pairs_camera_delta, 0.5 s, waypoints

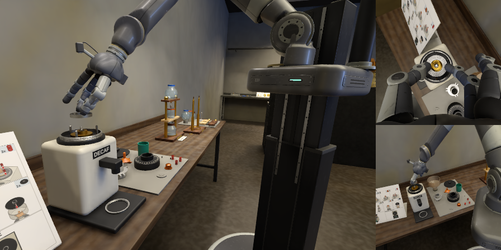R -308 -55 565, -45 88 -17, -64 -19 75, 32, tips 0 -30 175, 30 95 176, 0 26 178, -30 95 176. Base. Camera 388, 3 -98 -21

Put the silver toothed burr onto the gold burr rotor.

position x=-2 y=+22 z=+2 rotation rx=-0.4 ry=+0.0 rz=+0.5 grip=-15 thumb thumb_x=+0 thumb_y=+22 thumb_z=-8 index index_x=+0 index_y=+0 index_z=+0 middle middle_x=+0 middle_y=-33 middle_z=-14 ring ring_x=+0 ring_y=+0 ring_z=+0 | base forward=+0 left=+0 turn_left=+0.0
